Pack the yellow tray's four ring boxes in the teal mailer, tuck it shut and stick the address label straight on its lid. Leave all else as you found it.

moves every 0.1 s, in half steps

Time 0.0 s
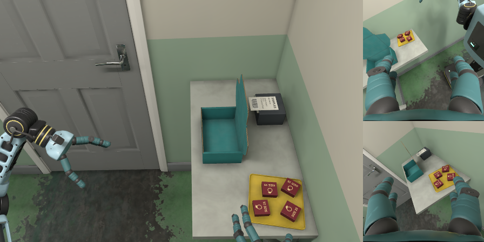C550 R540692319519542588582542462112t519434631i519566631m481566631r481434631e542724219 L428689367579556474454524414112t519566631i519434631m481434631r481566631e344714348

R499498497 L499500497
L499496497
R498492499e500492500 L499492497e500492500
R498482499e500484500 L498482499e500484500
R498472499e500472500 L498472499e500474500
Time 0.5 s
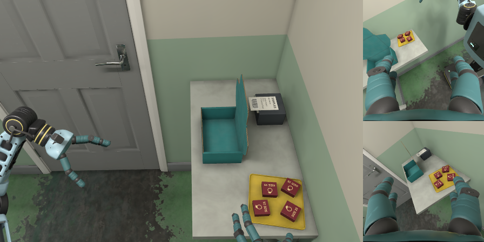C550 R540690319519543588582542462112t519434631i519566631m481566631r481434631e542723219 L428688367579556473454524414112t519566631i519434631m481434631r481566631e345713348

R497462497e500464500 L498464499e500464500
R497454497e500456500 L499454497e500456500
R499444497e501448503 L499446497e502448501
R499436497e506442507 L497436497e504442502
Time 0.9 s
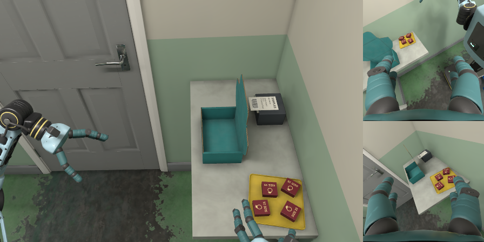C550 R540683319519543588582542462112t519434631i519566631m481566631r481434631e542716219 L428680367579556473454524414112t519566631i519434631m481434631r481566631e345706348

R498434499e506438507 L497434497e504440502
R498436499e503440503 L499436497e502438501
R498438499e500440500 L498438499e500440500
R499438497e500440500 L498438499e500440500
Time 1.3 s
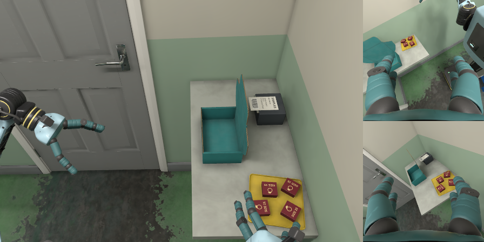C550 R540672319519543588582542462112t519434631i519566631m481566631r481434631e543706220 L428669367579556473454524414112t519566631i519434631m481434631r481566631e345696348

R499438497e500440500 L496440498e500440500
R499440497e500442500 L497442497e500442500
R496444498e500444500 L499446497e500446500
R496444498e502446501 L499444497e502446501
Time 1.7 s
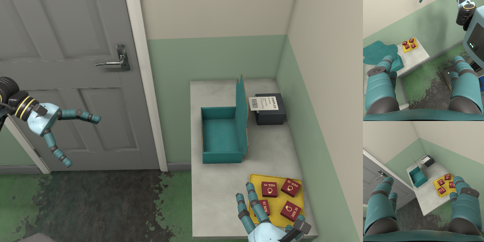C550 R540662319519543588582542462112t519434631i519566631m481566631r481434631e543696220 L428660367579556473454524414112t519566631i519434631m481434631r481566631e345686348

R496446498e500446500 L498446499e500446500
R499446497e498446499 L498446499e500446500
R499448497e498448499 L496448498e498448499
R499448497e500450500 L497448497e500450500
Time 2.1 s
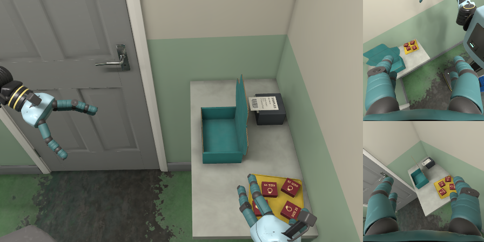C550 R540654319519543588582542462112t519434631i519566631m481566631r481434631e543687220 L428651367579556473454524414112t519566631i519434631m481434631r481566631e345678348

R499448497e502450501 L497448497e500450500
R499448497e500448500 L499448497e500450500
R497444497e502446501 L499444497e502446501
R496444498e500446500 L499446497e500446500
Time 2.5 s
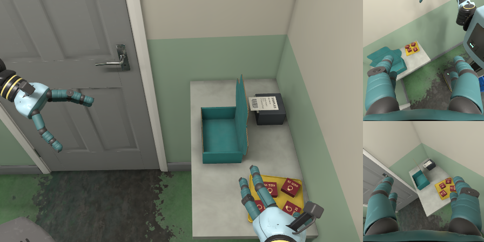C550 R540645319519543588582542462112t519434631i519566631m481566631r481434631e543679220 L428642367579556473454524414112t519566631i519434631m481434631r481566631e345669348

R496446498e500446500 L499446497e500448500
R498446499e500446500 L498446499e500448500
R499444497e500446500 L496444498e500446500
R499446497e500446500 L496446498e500446500
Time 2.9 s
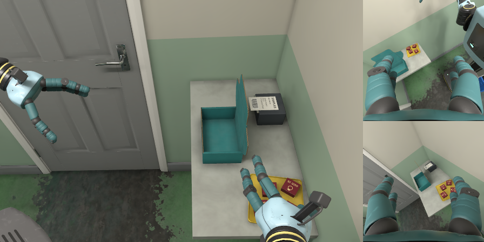C550 R540636319519543588582542462112t519434631i519566631m481566631r481434631e543670220 L428633367579556473454524414112t519566631i519434631m481434631r481566631e345660348

R497446497e500448500 L497446497e500448500
R497446497e500448500 L499448497e500448500
R497446497e500448500 L499448497e500448500
R498448499e500448500 L499448497e500450500
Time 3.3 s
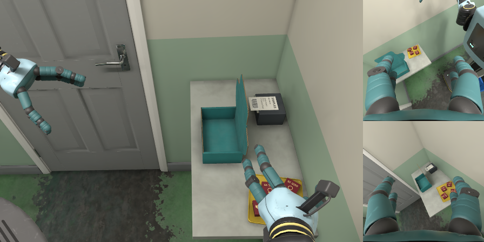C550 R540627319519543588582542462112t519434631i519566631m481566631r481434631e543661220 L428625367579556473454524414112t519566631i519434631m481434631r481566631e345651348

R498448499e500450500 L497448497e500450500
R498452499e500452500 L497450497e500452500
R499450497e500452500 L497450497e500452500
R497452497e500452500 L498452499e500452500
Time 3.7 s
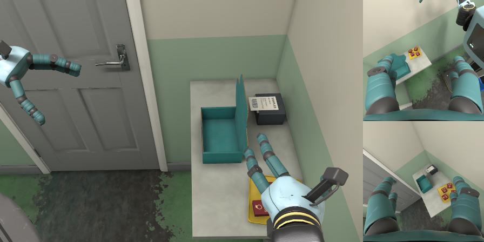C550 R540619319519543588582542462112t519434631i519566631m481566631r481434631e543653220 L428617367579556473454524414112t519566631i519434631m481434631r481566631e345643348

R497450497e500452500 L498450499e500450500
R497452497e499452497 L498454499e498452499
R499458497e495454496 L497458497e496456500
R499466497e494462493 L497468497e494464499
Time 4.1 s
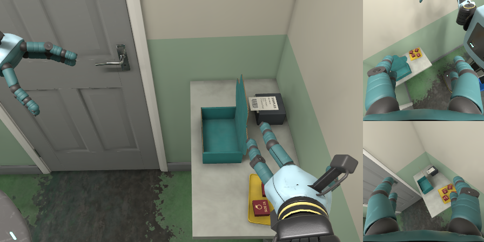C550 R540612319519543588582542462112t519434631i519566631m481566631r481434631e543645220 L428609367579556473454524414112t519566631i519434631m481434631r481566631e345635348

R499476497e494476493 L497476497e497474501
hold
hold
hold
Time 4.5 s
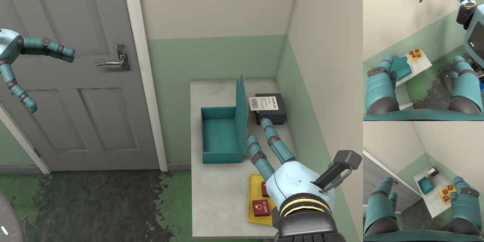C550 R540610319519542588582542462112t519434631i519566631m481566631r481434631e542642219 L428607367579556473454524414112t519566631i519434631m481434631r481566631e344632348

hold
L502498496
L508494492493498495500
L524490486484496491500
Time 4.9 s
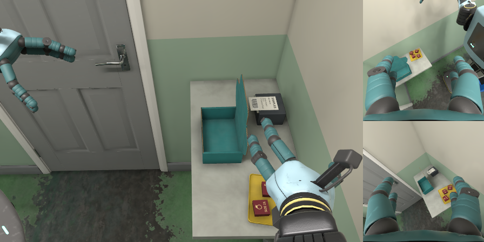C550 R540610319519543588582542462112t519434631i519566631m481566631r481434631e542642219 L429607367579554473455523414112t519566631i519434631m481434631r481566631e345632348

L541480477468494484500
L561470466451494476500
L574456456431492469500e522544514
L579442450409492464500e532558521
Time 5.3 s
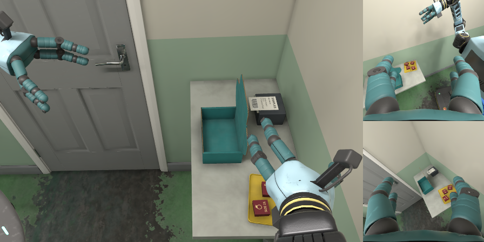C550 R540610319519543588582542461112t519434631i519566631m481566631r481434631e542642219 L439602362587534464460503408112t519566631i519434631m481434631r481566631e347636350

Re500500500 L574424447386496461500e537574516
L560404452363504459500e537584514
Re501502503 L540394465341514460500e542596510
L513386490320528462500e544602504
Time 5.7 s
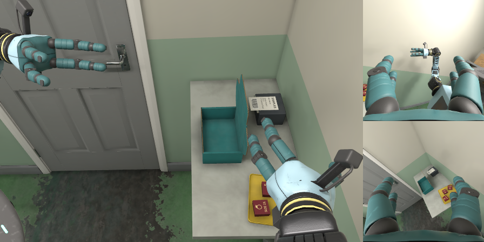C550 R540610319519543588582542462112t519434631i519566631m481566631r481434631e542641219 L450585354588482456453446430112t519566631i519434631m481434631r481566631e353647353

L483392528302544463500e545612496
R496498498 L458410571288562461500e548618486
L437444612279578457500e549628474
L422492647276590449500
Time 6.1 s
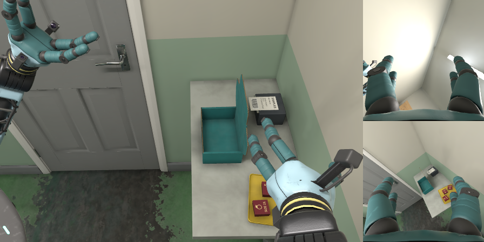C550 R540610319519543588582542461112t519434631i519566631m481566631r481434631e542642219 L443570367566426489433435535112t519566631i519434631m481434631r481566631e360665351

L417550669276598438500e556630448
L420610675279600426500e554628437
L429666661284596415500e555620426
L442710632292588406500e553610416
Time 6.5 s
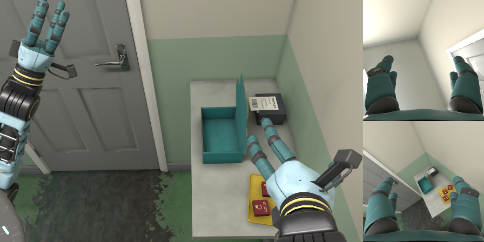C550 R540610319519543588582542462112t519434631i519566631m481566631r481434631e542642219 L430587396547432556470547583112t519566631i519434631m481434631r481566631e367685343

L456742590300576403500e549600410
L468756547311560403500e544586406
L474760508319544409500e540574406
L474772489325528420500e533562405
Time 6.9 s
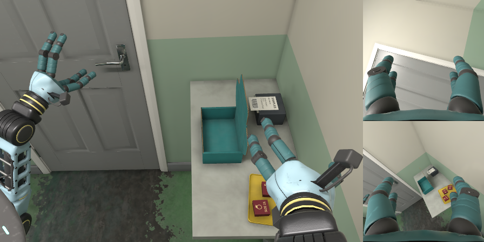C550 R540610319519543588582542462112t519434631i519566631m481566631r481434631e542642219 L425630405551487585531595496112t519566631i519434631m481434631r481566631e374701327

L461812489324512437500e525554404
L448844484326504453500e516546404
L441840465338502465500e509538410
L443792440362502472500e504528421
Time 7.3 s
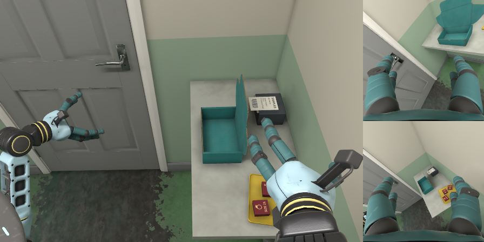C550 R540610319519543588582543462112t519434631i519566631m481566631r481434631e542642219 L418685402559546566551542425112t519566631i519434631m481434631r481566631e377709311

L454724427392500478500e502518437
L466654434424500484500e500510456
L481590454453500492500
L489542475476500496500
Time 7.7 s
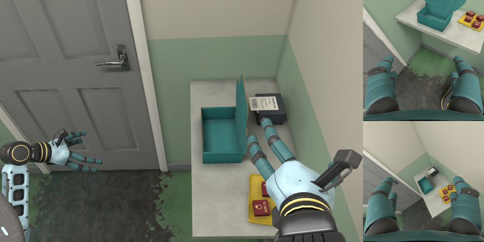C550 R540610319519542588582542462112t519434631i519566631m481566631r481434631e542642219 L413710392565563542553502415112t519566631i519434631m481434631r481566631e377712301

hold
hold
hold
hold
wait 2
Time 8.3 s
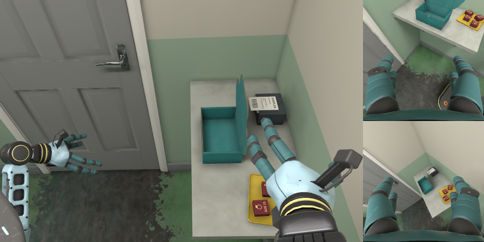C550 R540610319519543588582542462112t519434631i519566631m481566631r481434631e542642219 L413711391565564540553500415112t519566631i519434631m481434631r481566631e377712301

hold
L496498498
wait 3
B501501499
B503504495
B507509489
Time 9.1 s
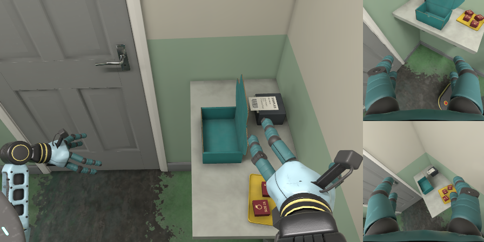C550 R540610318520542588582543461112t519434631i519566631m481566631r481434631e541642219 L413711391565564540553500415112t519566631i519434631m481434631r481566631e377712302

L496500500 B512514481
B516520474
B521525467
B525530461
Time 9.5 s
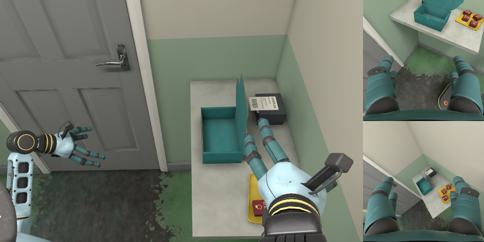C550 R538610318526542587579543456112t519434631i519566631m481566631r481434631e532642219 L416711399568564536547500412112t519566631i519434631m481434631r481566631e374712313

B529534454
B533539449
B537542444
B540546439
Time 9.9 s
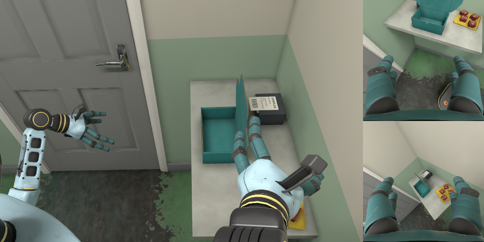C550 R533610318538542582572543445112t519434631i519566631m481566631r481434631e514642221 L424711416572564526534500406112t519566631i519434631m481434631r481566631e370712337

B543548434
B545551431
B547553428
B549555425
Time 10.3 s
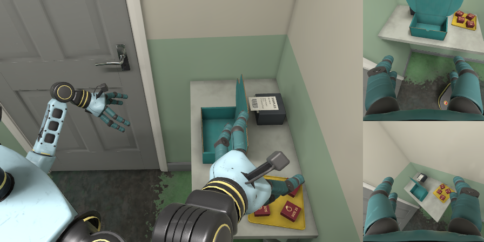C550 R527610320553542573560543432112t519434631i519566631m481566631r481434631e489642228 L439711437576564511515500401112t519566631i519434631m481434631r481566631e371712370

B551556423
B551557423
B551557423
B551557423
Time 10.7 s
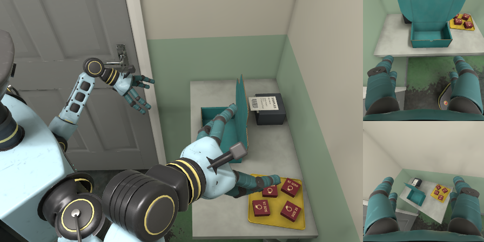C550 R520610323568542560543542420112t519434631i519566631m481566631r481434631e463642241 L461711456576564494492500400112t519566631i519434631m481434631r481566631e379712406

B551556423
B550555425
B548554427
B546552430
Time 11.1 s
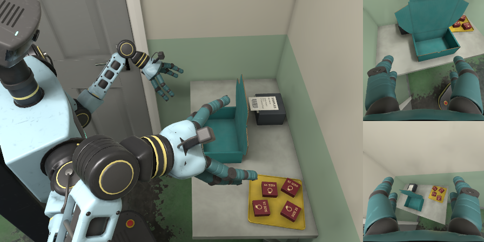C550 R515610327579542543525542413112t519434631i519566631m481566631r481434631e441642260 L485711470573564478471500404112t519566631i519434631m481434631r481566631e395712438

B543549434
B540546438
B537542443
B534539448
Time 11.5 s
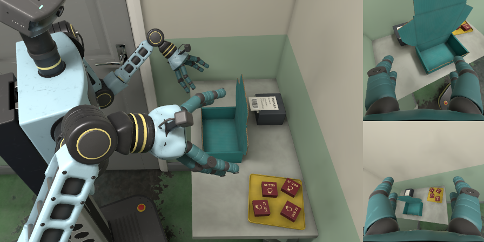C550 R511610332586543528509542410112t519434631i519566631m481566631r481434631e426642279 L508711478568564465454499411112t519566631i519434631m481434631r481566631e413712462

B530535454
B525530460
B521525466
B517521473
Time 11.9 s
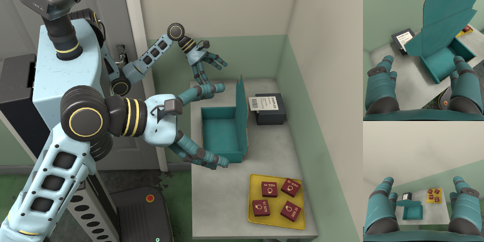C550 R509610335589543518498542409112t519434631i519566631m481566631r481434631e418642292 L523711480563564457444499417112t519566631i519434631m481434631r481566631e427712476

B513516480
B508510487
hold
hold
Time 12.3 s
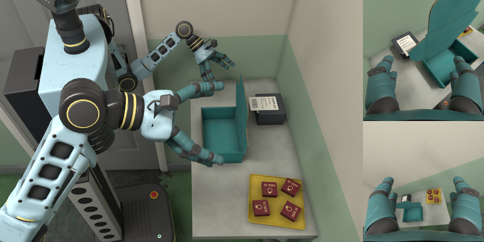C550 R508610336589543514494542410112t519434631i519566631m481566631r481434631e416642297 L529711481561564454440499420112t519566631i519434631m481434631r481566631e432712481

hold
hold
hold
hold
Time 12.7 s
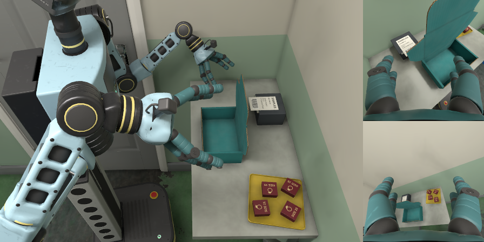C550 R508610335589542514494543410112t519434631i519566631m481566631r481434631e416642297 L528711480561564454441500420112t519566631i519434631m481434631r481566631e432712481

hold
hold
hold
hold
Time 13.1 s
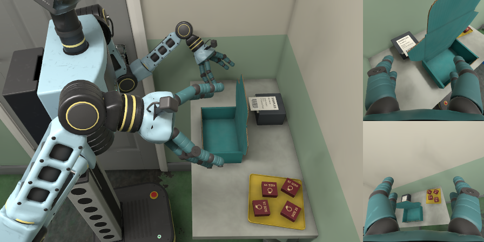C550 R508610335589543514494542410112t519434631i519566631m481566631r481434631e416642297 L529711480561564454441500420112t519566631i519434631m481434631r481566631e432712481

R499500506502498501500
R506506516508496506500
R517518531517492512500e515488496
R526530551530488520500e517478497
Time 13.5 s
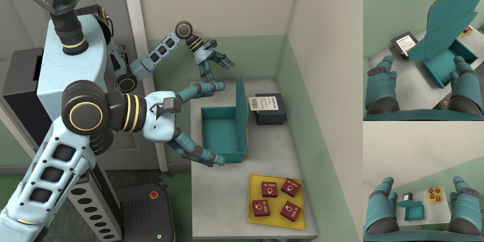C550 R509611337588544518495546411112t519434631i519566631m481566631r481434631e417641297 L529711480561564454441500420112t519566631i519434631m481434631r481566631e432712481

R535544570543484530500e529474493
R540556588556480540500e536470492
R542568602571480551500e552470492
R545578612585484566500e557472490
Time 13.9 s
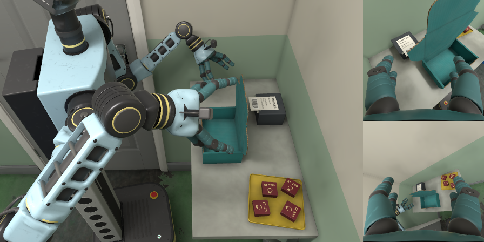C550 R516620351575553540491568427112t519434631i519566631m481566631r481434631e423636296 L529711480562564454441500420112t519566631i519434631m481434631r481566631e432712481

R543586620597492582500e568474491
R543592620609502599500e579480494
R545600616616514617500e588492495
R550610603622528635500e589504498
